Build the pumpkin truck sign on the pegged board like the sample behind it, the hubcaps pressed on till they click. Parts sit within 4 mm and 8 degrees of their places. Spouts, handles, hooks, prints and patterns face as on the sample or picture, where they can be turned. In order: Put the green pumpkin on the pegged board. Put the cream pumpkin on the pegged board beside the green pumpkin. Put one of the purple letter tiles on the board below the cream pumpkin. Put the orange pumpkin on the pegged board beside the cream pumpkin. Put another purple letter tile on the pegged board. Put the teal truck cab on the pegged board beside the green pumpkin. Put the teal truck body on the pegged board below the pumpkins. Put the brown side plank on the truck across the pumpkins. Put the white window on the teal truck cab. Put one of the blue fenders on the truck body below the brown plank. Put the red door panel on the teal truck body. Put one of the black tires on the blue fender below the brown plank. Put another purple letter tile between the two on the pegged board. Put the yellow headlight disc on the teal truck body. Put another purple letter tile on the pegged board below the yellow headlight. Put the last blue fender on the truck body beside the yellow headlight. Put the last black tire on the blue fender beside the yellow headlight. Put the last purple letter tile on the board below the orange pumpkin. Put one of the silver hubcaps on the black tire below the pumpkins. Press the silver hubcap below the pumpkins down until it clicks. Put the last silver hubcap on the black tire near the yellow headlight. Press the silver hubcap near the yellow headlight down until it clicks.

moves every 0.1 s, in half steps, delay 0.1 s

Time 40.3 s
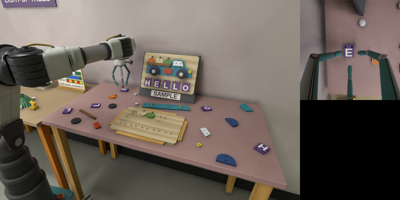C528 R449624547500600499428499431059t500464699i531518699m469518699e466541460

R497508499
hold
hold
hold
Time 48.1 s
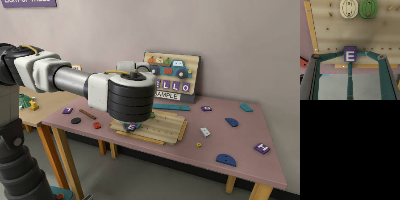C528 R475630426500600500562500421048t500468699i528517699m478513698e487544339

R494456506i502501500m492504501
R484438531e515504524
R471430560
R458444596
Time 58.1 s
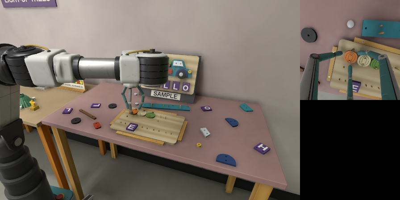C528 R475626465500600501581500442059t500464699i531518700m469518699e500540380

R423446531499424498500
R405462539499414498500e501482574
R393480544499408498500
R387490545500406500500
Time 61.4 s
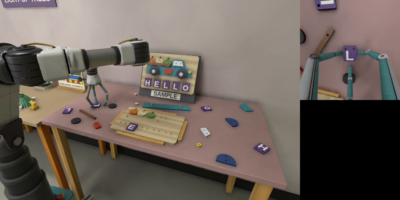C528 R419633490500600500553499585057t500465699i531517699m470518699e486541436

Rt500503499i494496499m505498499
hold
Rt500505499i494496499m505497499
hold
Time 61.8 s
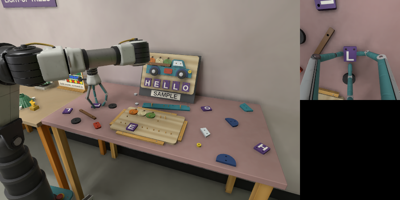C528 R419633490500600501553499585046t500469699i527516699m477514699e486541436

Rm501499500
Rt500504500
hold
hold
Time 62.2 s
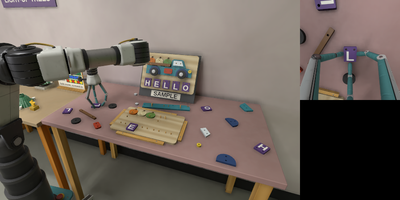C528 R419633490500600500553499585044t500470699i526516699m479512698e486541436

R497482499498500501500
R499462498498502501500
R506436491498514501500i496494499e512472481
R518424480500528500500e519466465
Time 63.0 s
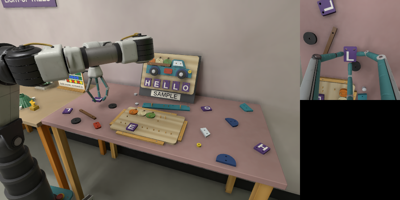C528 R425619484500600500571500571044t500470699i526516699m479512698e490536428

R576490428499552498500
R577496427499552498500
R579496426500552500500
R579498426499550498500
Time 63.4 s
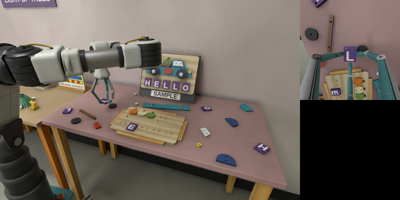C528 R438618473500600500588500548044t500470699i526516699m479512698e497536411

R579498426499550498500
R577498427499550498500
R577498427499552498500
R578496424499552498500
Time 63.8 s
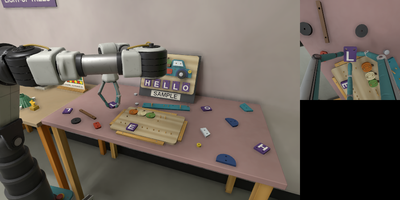C528 R451618462500600500598500522044t500470699i526516699m479512698e500538391

R578496424499552498500
R579498426500550500500
R577498427500550500500i497493499
R579498426499550498500
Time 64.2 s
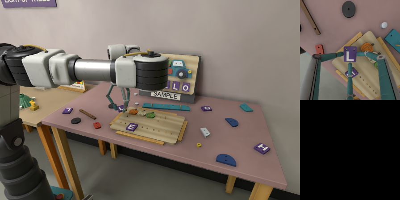C528 R464618450500600500600500493044t500470699i526516699m479512698e499540371

R579496426499552498500
R579496426499552498500
R579496426499552498500
R579498426499550498500e461530409
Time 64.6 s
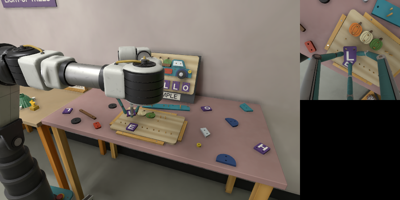C528 R477618438500600500594500465044t500470699i527515700m479512698e494541353

R579498426499550498500
R577498427500550500500
R577500427500552500500
R576504428500550500500i495495499e461512435
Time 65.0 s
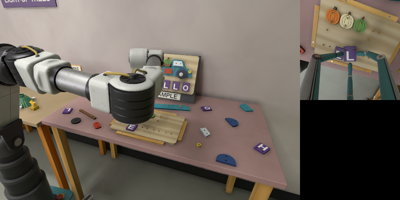C528 R490618427500600500580500441044t500470699i527515700m479512698e488545340

R572518433499542498500e465510446
R561530442499530498500e471510457
R542540458499518498500e480508475
R523540477
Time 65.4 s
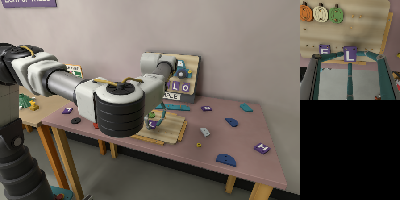C528 R502621417500600499565500424044t500470699i527515700m479512698e482546331

R509532488
R502518496
hold
hold
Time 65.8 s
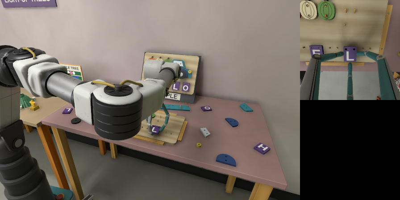C528 R504626414500600499563499423044t500470699i527515700m479512698e481547329

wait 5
R496498500
hold
hold
hold
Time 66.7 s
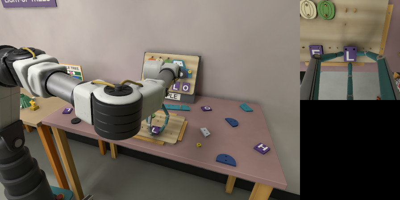C528 R504627415500600499564499423044t500470699i527515700m479512698e481547329

R497498499
R497502499503502501500
R497506499503504501500
R497510499
R497512499
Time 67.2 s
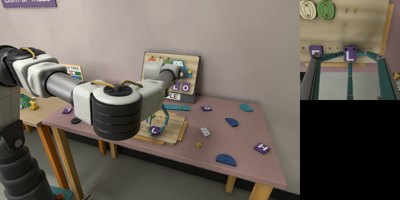C528 R504628415500600500563500422044t500470699i527515700m479512698e481547329

R497512499
R497510499
R497508499
hold
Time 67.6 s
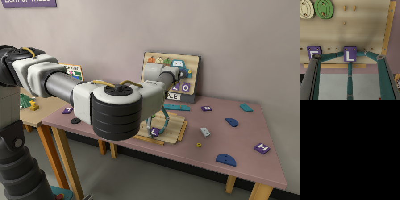C528 R504630415500600500562501422044t500470699i526516700m479512698e481547329

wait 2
R497500499t500502500i498497500
R497498499t500501500i500500501
Rt500499500i501501500m499501500
R499496498t500498500i502501500m498501500
Rt500498500i503501500m497502500
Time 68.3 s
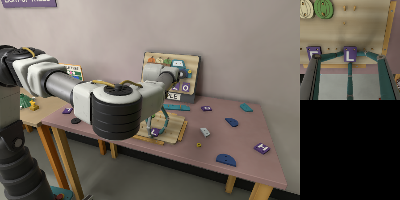C528 R504630415500600501562500422046t500469700i526517700m479513698e481547329

R499492498t500497500i503501500m497502500
R497478499t500496500i505502500m493504501
R497462499i503501500m493504501
R497442499e497502495
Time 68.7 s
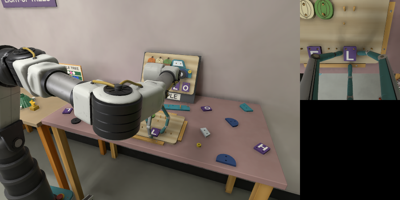C528 R504628415500600500562501422056t500464700i531518699m473516699e481546328

R497432499e498500497
R497438499e499502498
R497452499m499500500e501500502
R497470499
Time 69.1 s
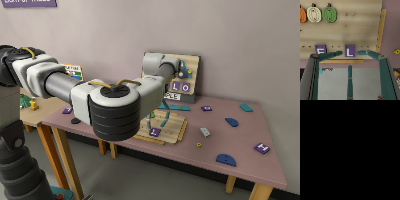C528 R504619415500600501562501422059t500464700i531518699m470518699e480546328

hold
hold
hold
hold
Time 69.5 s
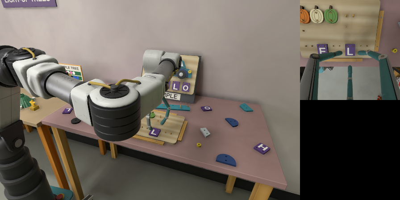C528 R504617415500600500562501422060t500464700i531518699m469518699e480546328

R497498499
B500496501
B499489503
B498480505
B498472506
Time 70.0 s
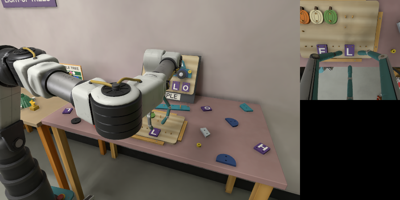C528 R505616415500600500563500422060t500464700i531518699m469518699e482546328

B498465508
B497459510
B496453511
B496449512
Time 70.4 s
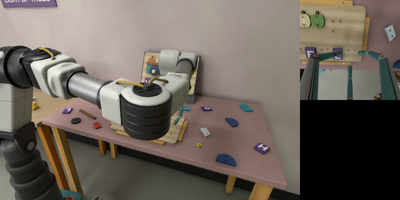C528 R521617414500600500565500424060t500464700i531518699m469518699e498546327

B496445514
B496442515
B496439515
B496438514
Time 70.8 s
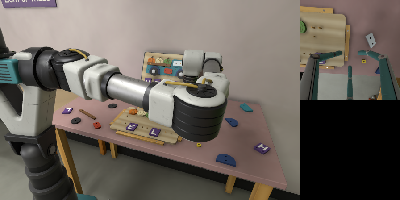C528 R543617414500600500568501426060t500464700i531518699m469518699e523546326

B496438514
B495439515
B495441515
B496445514
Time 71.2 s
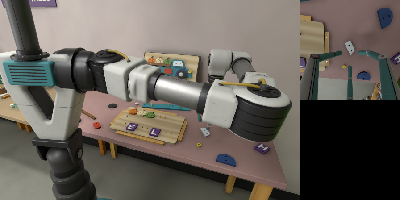C528 R568617414499600500571501430060t500464700i531518699m469518699e551546325

B497449512
B497454511
B497459510
B497466508
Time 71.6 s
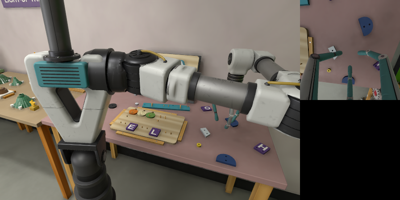C528 R588617416499600500574501432060t500464700i531518699m469518699e575546327

B498473506
B499481505
B499489503
hold
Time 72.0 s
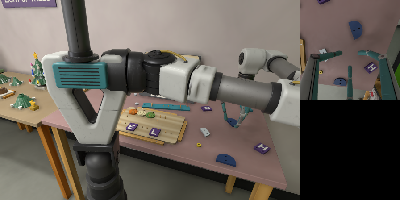C528 R598617417499600500575501434060t500464700i531518699m469518699e588546327

hold
hold
hold
hold
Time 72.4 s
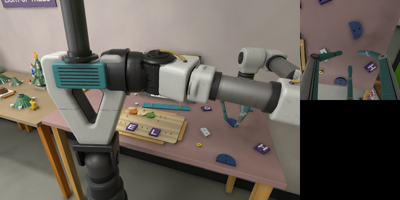C528 R597616417500600500575500434060t500464700i531518699m469518699e589546327

R512500512500494500500t500499500i501500500m499501500
R524500528500488500500t500493500i506503500m494504500
R542500554500478500500t500493500m493504500
R557500575499472498500i505503500
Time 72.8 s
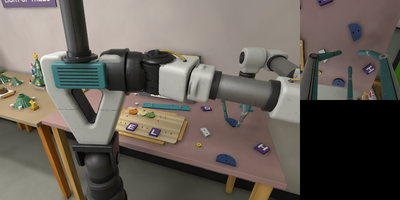C528 R599617419500600500577500437068t500459700i535520700m465520699e590546329

R571500593499464498500m498501500
R580500604500460500500e538492613
R584500608502458499500e533494616
R585498610502458499500
